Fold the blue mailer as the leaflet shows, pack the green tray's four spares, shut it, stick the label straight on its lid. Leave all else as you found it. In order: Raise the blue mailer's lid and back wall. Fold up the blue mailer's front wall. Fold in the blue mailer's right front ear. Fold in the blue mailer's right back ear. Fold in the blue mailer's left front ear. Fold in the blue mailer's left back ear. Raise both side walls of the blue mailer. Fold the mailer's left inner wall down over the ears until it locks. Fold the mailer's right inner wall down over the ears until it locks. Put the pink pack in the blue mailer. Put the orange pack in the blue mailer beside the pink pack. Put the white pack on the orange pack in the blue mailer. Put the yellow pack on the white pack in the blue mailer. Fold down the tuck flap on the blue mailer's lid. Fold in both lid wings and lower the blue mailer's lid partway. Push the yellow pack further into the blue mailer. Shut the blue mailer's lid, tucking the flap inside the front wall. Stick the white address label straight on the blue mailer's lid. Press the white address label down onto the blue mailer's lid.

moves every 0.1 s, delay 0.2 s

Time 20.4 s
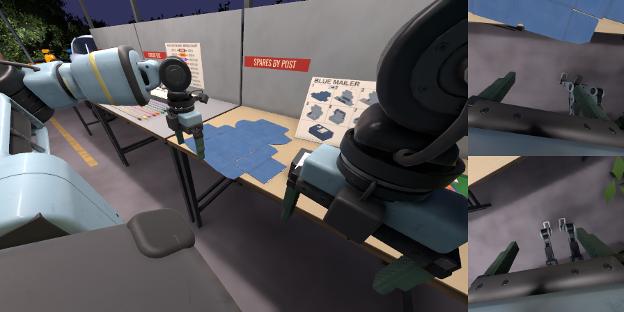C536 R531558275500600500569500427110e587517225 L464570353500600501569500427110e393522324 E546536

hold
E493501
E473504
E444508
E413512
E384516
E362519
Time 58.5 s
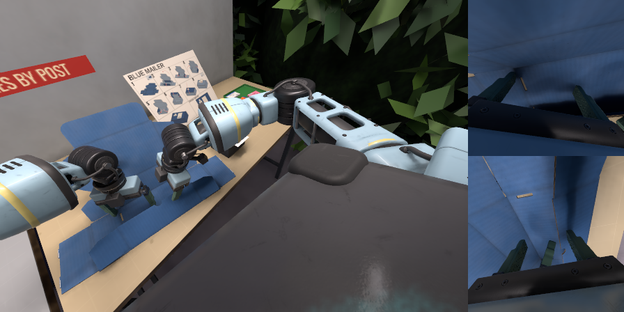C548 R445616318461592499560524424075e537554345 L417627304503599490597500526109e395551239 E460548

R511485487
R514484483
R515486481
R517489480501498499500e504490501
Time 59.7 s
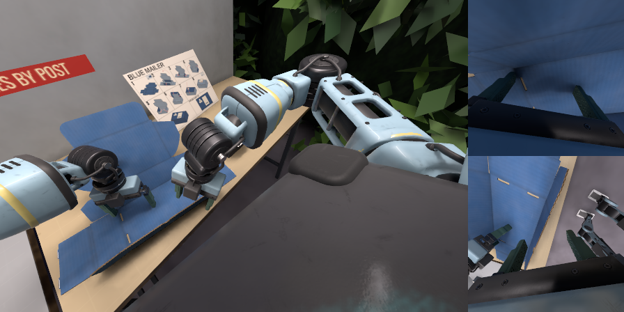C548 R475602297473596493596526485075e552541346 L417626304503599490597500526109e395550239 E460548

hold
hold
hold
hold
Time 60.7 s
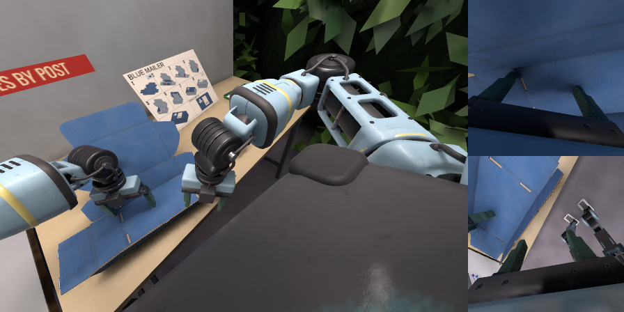C548 R479602296476597490597524498075e553541346 L417626304503599490597500526109e395550239 E460548

R518518520497470509460e547513495
R518518520497470509460e542509493
R515521519497471509461
R511527518496473509500
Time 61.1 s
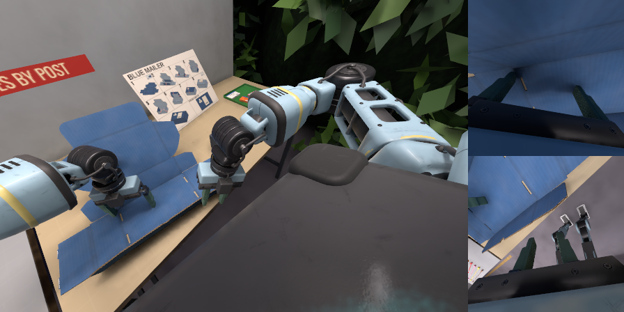C548 R485609303472593476587535535025e571546344 L417626304503599490597500526109e395551238 E460548

R503531515496481508500
R494534511497491505500
R490525511498498504500
R493509516498500504500
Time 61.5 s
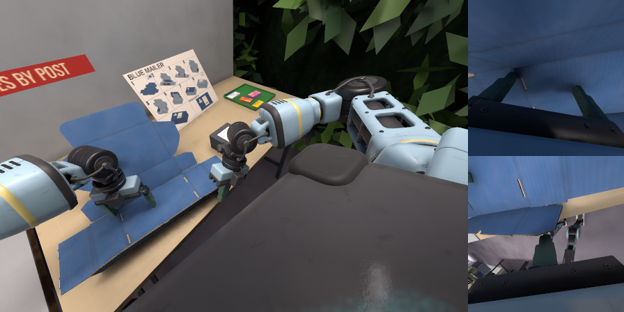C548 R488620308471588463570546555000e577552342 L417626304503599490597500526109e395551238 E460548

R494497521498500503500
R491494523498500503500
R486494521497500503500e493497502
R482494519497500503500
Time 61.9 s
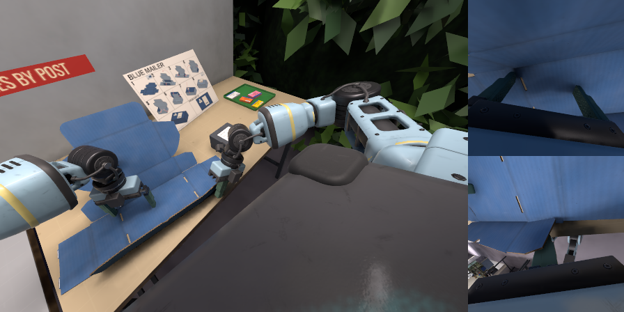C548 R485623315467586460567551554000e576555342 L417626304503599490597500526109e395551239 E460548

R477493515497501503500
R475494510497501504500
R473495505497500504500
R473496500497500504500
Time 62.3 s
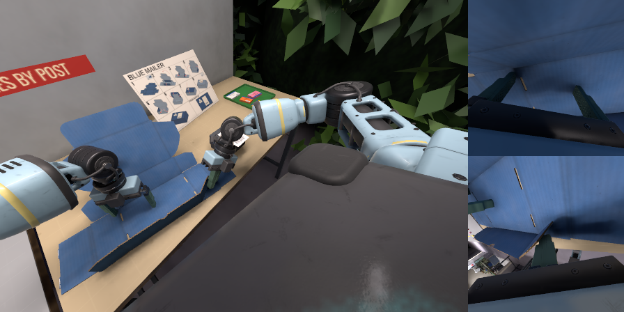C548 R477620322463582457565556552000e572555344 L417627304503599490597500526109e395551239 E460548

R474498494497500503500
R476499489
R479501485
R483502483e484498502
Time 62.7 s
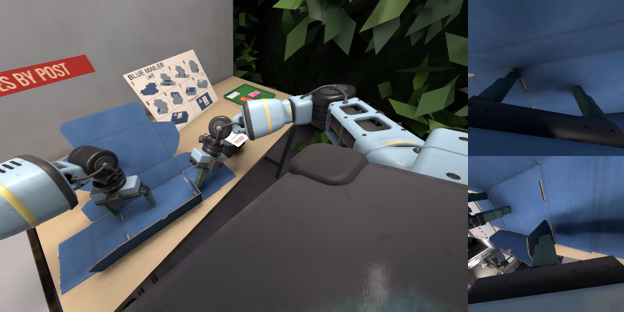C548 R466619320459578453561561549000e564557345 L417627304503599490597500526109e395551239 E460548

R489503483
R493503485
R496503489
R498503494
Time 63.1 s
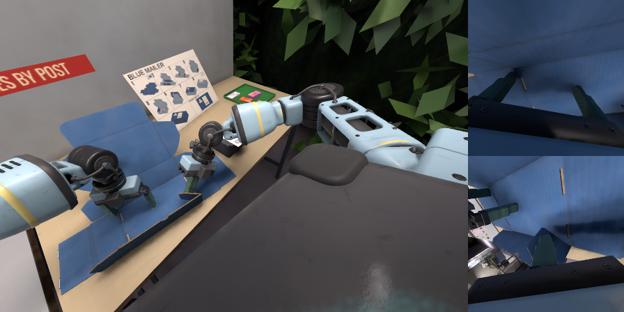C548 R460619313459578453561561549000e557557345 L417626304503599490597500526109e395551239 E460548

R501501504
R504499516
R509496523
R515492525
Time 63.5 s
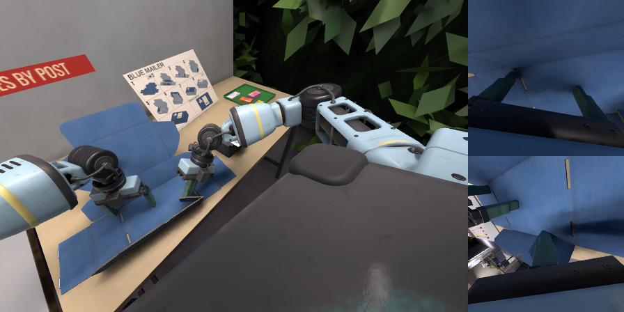C548 R460619312459578453561562549000e556557345 L417626304503599490597500526109e395551239 E460548

R522485527501500500500
R529475529502501500500
R527477539505502498500e527482497
R520488553510504496500e515483498
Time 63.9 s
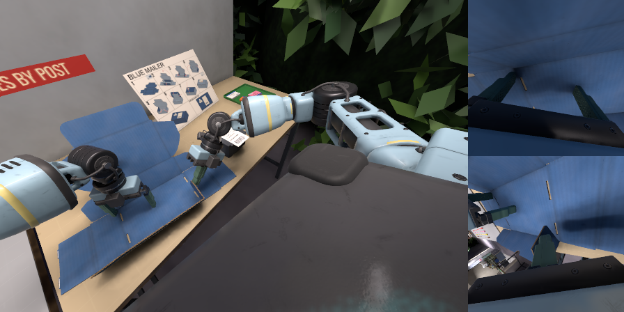C548 R468613322459579454561561550000e564556345 L417626304503599490597500526109e395551239 E460548

R503501558513504495500e494490502
R485510555513504494500e475496505
R470516551512503494500e458500506
R462518548511503495500e449502504
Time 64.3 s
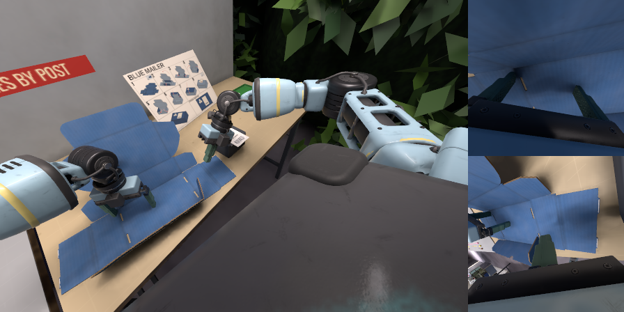C548 R474609344461587469567550555000e570550344 L417626304503599490597500526109e395551239 E460548

R459520540510503497500e449505501
R461519528507502499500e454508498
R465518511502501502500
R469516495497501507500
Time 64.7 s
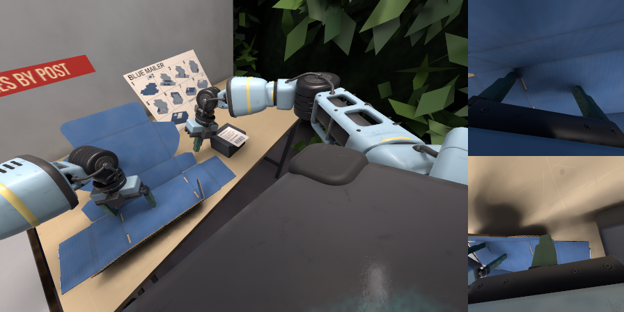C548 R459616362465592483572538558000e551551346 L417627304503599490597500526109e395551239 E460548

R482512486495501508500
R497504486495500506500
R508499487496500504500
R514496486497500503500
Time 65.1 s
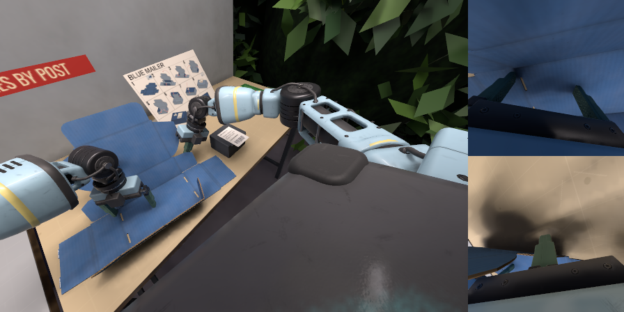C548 R449621359458588480569546556000e542556345 L417627304503599490597500526109e395551239 E460548

R516496483497500503500
R515498479496500504500
R510499475496500505500
R505499472496499504500
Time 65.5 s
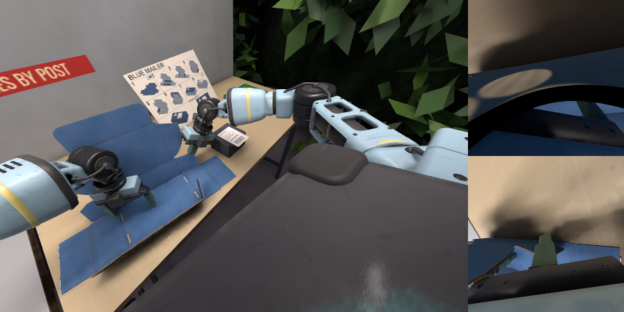C548 R455619353453585476567552553000e551557346 L417627304503599490597500526109e395551239 E460548

R499499473496499504500e508500500
R492496475496500504500e502499500
R487496478496500503500e494500501
R482497481
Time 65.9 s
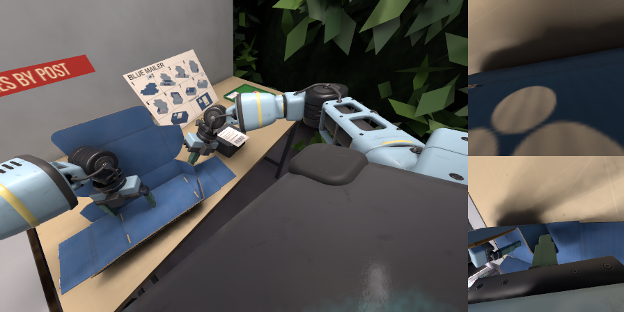C548 R456617340447580471562560550000e559557345 L417627304503599490597500526109e395551239 E460548

R480501484
R478502489
R479505493
R482507497
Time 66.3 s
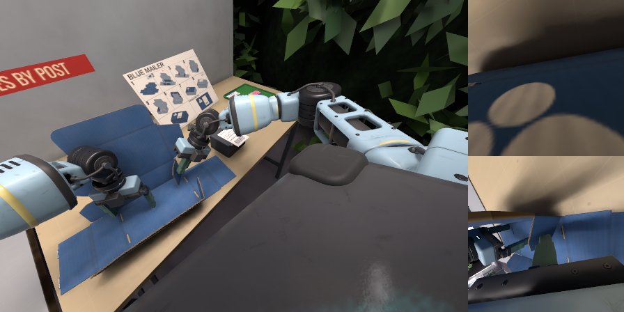C548 R449616333446578470562562549000e555557345 L417626304503599490597500526109e395550238 E460548

R487506500
R493503501
R503500502
R514497504
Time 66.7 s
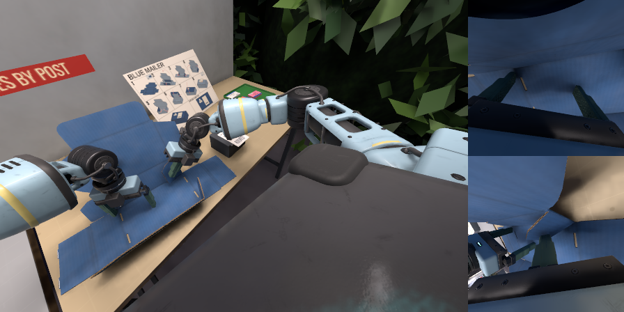C548 R443618331446578470561562549000e547558345 L417626304503599490597500526109e395550239 E460548

R522494509
R524491513
R525482519
R525472525e526485500
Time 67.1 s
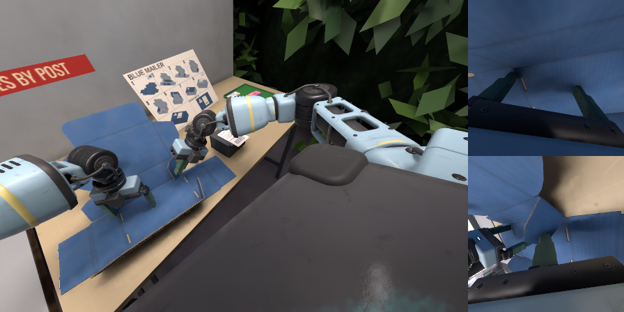C548 R450615333446578470562562549000e552557345 L417626304503599490597500526109e395551239 E460548

R519475521
R508489510
R501499503
hold
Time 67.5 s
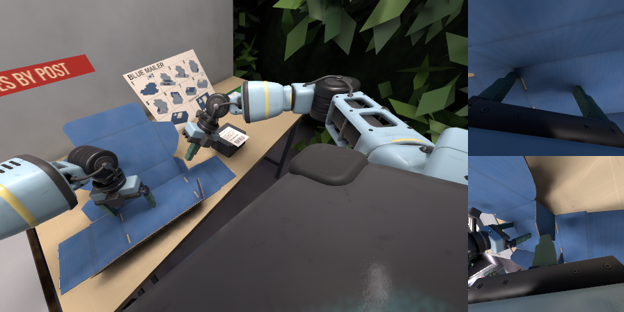C548 R459606341445578470561562549000e563552345 L417626304503599490597500526109e395551239 E460548

hold
R495498491504499493540 L500499498498500503460
R491494480508498485540 L500484497498500503460
R488490474510498482540 L499470494499499502460e496477495
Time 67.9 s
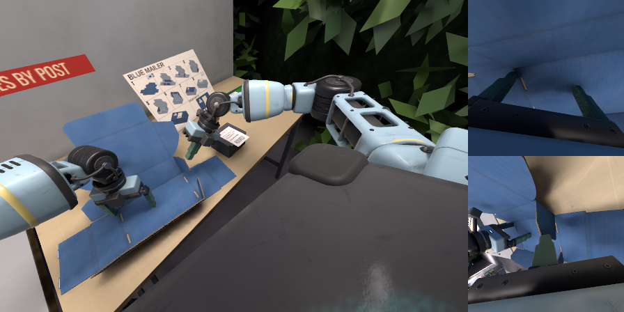C548 R459605341447579470562561549000e563552345 L417626304503599490597500526109e395550238 E460548

R489491472511498481540 L499464488502496500460
R489494470512498478540 L500466475505490496460
R488499468513498475540 L499471463508483492460
R485511470512499480540 L498472456511480491460
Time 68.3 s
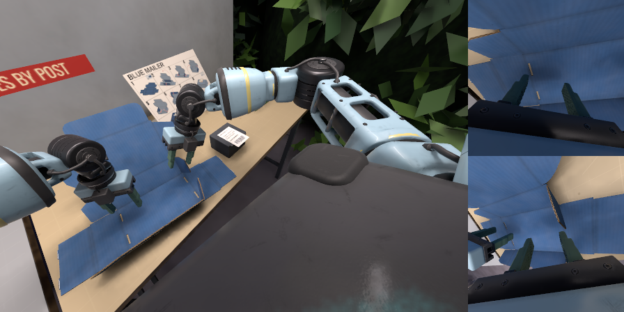C548 R454602330471594482573534559056e548543346 L417614299503600491595500530057e392543235 E460548

R486526474509500487532 L499473454511480490465
R490539482506500492500e463510487 L503478455510482489500
R493544489504500495500 L507487456508486489500
R497543495 L511500459505493488500
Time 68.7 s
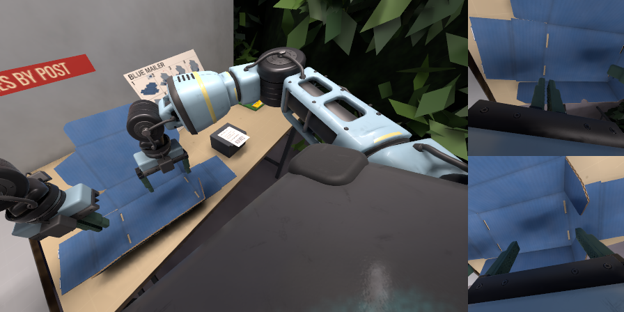C548 R448608318497600497578504562110e524537340 L417602281516598509582481554000e379538210 E460548

R499540498 L514512462502498487500e494513455
R500529500 L515517466501501488500
R501519500 L514516471501502490500
R500509500 L509509482501501493500
